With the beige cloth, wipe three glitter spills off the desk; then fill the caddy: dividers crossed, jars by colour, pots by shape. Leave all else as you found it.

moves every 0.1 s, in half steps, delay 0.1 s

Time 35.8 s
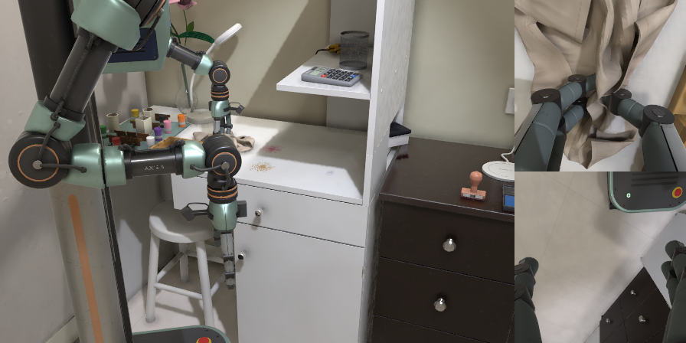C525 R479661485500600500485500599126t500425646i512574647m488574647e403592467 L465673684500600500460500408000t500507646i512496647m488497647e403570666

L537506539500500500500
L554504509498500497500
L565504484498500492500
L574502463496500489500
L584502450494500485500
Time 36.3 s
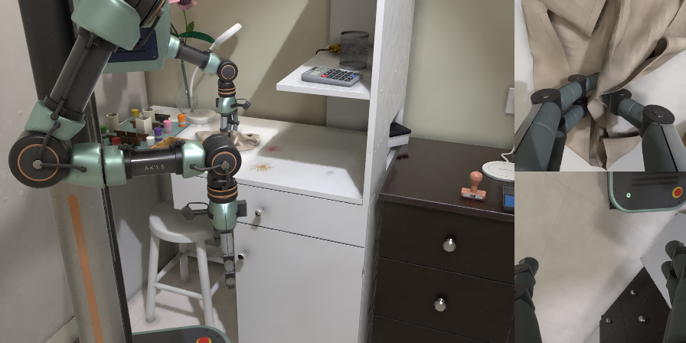C525 R479661485500600500485500599126t500425646i512574647m488574647e403592467 L476673688503600499460500408000t500507646i512496647m488497647e410578663

L588502445494500485500
L585502447495500484500
L583504448494500485500
L577504454495500487500
L574504456m500526485
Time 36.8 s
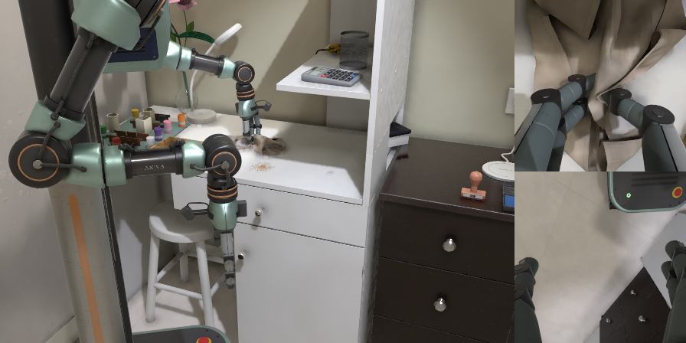C525 R479661485500600500485500599126t500425646i512574647m488574647e403592467 L497673675515599493460500408000t500507646i512496647m488497647e419589654

L568506462
L562506475
L551506495
L524506516499500498500
L495506531
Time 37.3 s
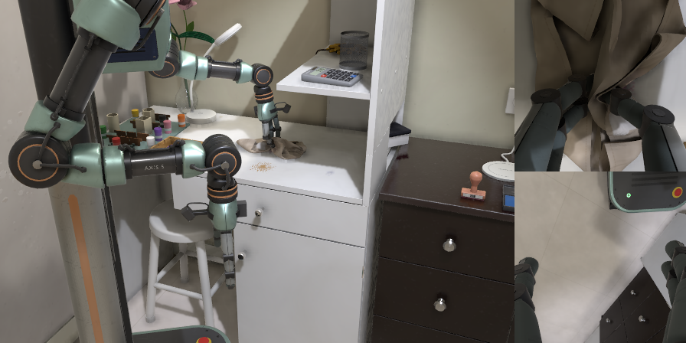C525 R479661485500600500485500599126t500425646i512574647m488574647e403592467 L512673670517598493460500408000t500507646i512496647m488497647e430593648

L463506520
L445506493
R498498501 L459506462
L488506444
L527506451
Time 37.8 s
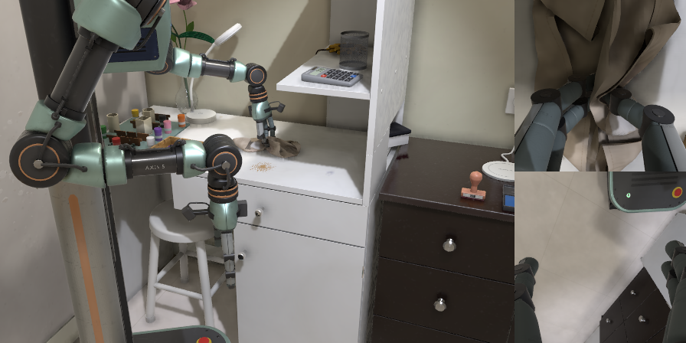C525 R479661485500600500485500599126t500425646i512574647m488574647e403592467 L505673668517598493460501409000t500507646i512496647m488497647e422592649

L553506476
L553506515
L534506545
L497506558
L463506548
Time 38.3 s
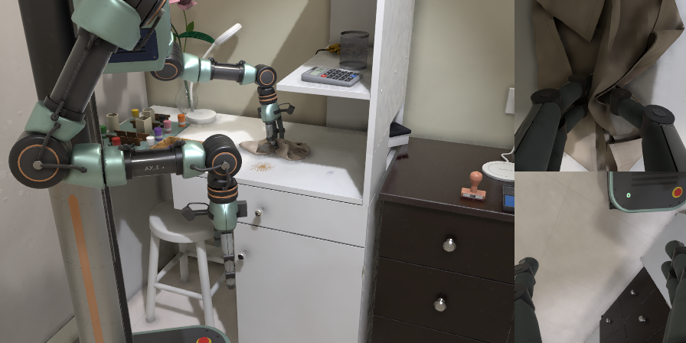C525 R479661485500600500485500599126t500425646i512574647m488574647e403592467 L513673670517598492460500408000t500507646i512496647m488497647e431594648

L450506518
L453504488
L465504449
L476504421
L484504403
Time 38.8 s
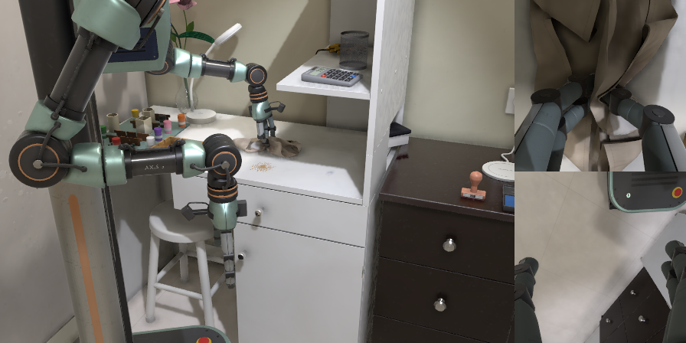C525 R479661485500600500485500599126t500425646i512574647m488574647e403592467 L504673667517598493460501408000t500507646i512496647m488497647e420593649

L485504397
L486504399
L486506401
L486506410
L486506418
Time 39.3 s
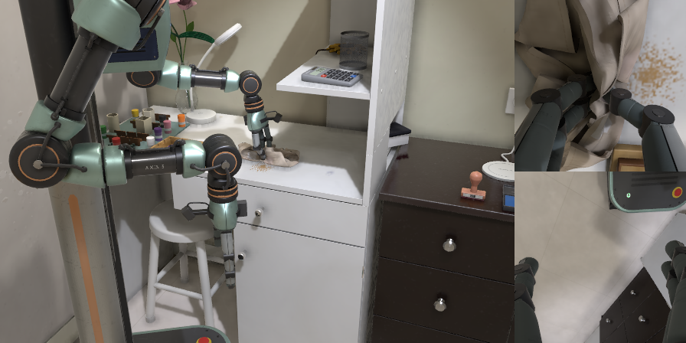C525 R479661485500600500485500599126t500425646i512574647m488574647e403592467 L501673641518598493460501408000t500507646i512496647m488497647e413600634

L482506434
L472506454
L470506488
L476506519
L502506538
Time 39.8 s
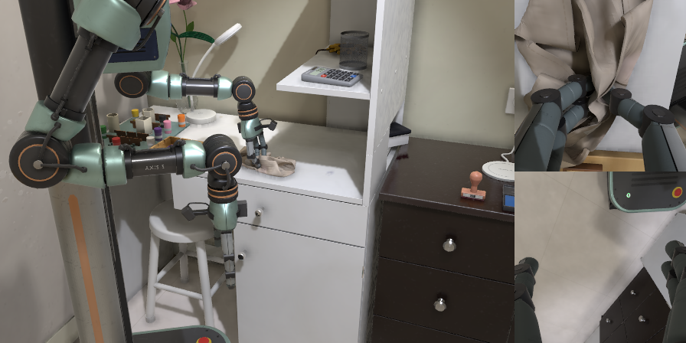C525 R479661485500600500485500599126t500425646i512574647m488574647e403592467 L496673632518598493460500408000t500507646i512496647m488497647e408600629

L533506541
L552506513
L553506480
L527506451
L492506444
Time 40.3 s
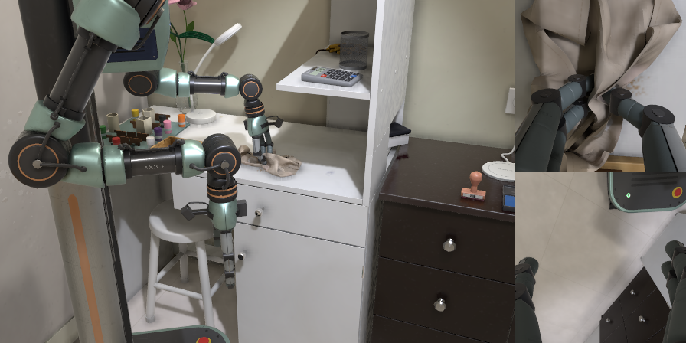C525 R479661485500600500485500599126t500425646i512574647m488574647e403592467 L505673633517598493460500408000t500507646i512496647m488497647e417603627

L459506462
L441506491
L447506517
L466506529
L485506525
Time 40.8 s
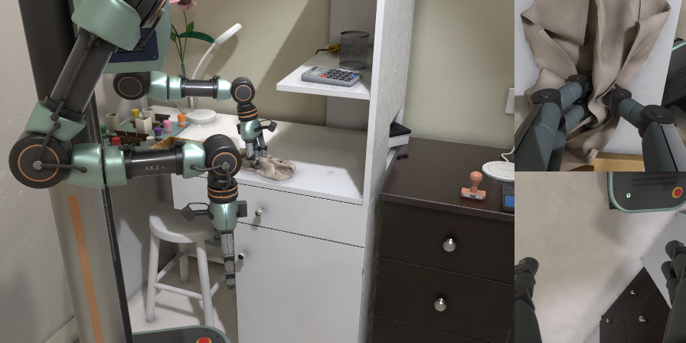C525 R479661485500600500485500599126t500425646i512574647m488574647e403592467 L495673630518598493460500408000t500507646i512496647m488497647e407601627

hold
hold
hold
L497494514501500502500
L496478525
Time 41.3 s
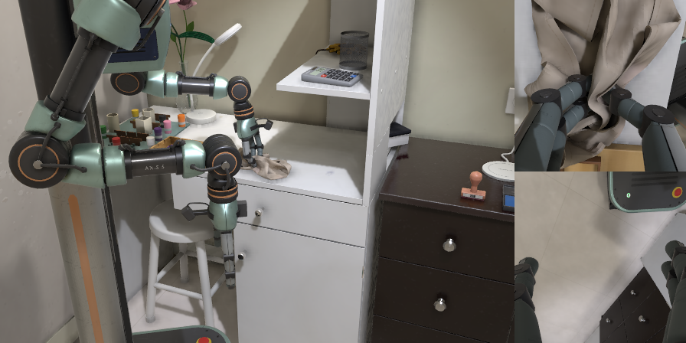C525 R479661485500600500485500599126t500425646i512574647m488574647e403592467 L494673632517598492460500408000t500507646i512496647m488497647e406600630

L499454545504500502500
L496438560505500504500
L496434579507500508500
L494446592507500508500
L495460605510500508500
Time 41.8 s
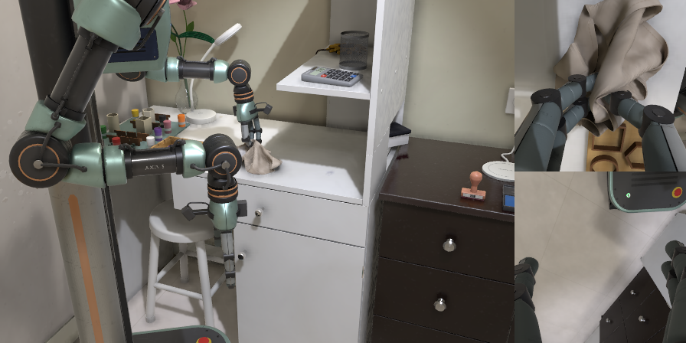C525 R479661485500600500485500599126t500425646i512574647m488574647e403592467 L493659649513599497460502408000t500507646i512496647m488497647e407589651

L495476612510500508500
L495488610510500508500
L495492612511500510500
L495494612511498510500
L494494611510498508500
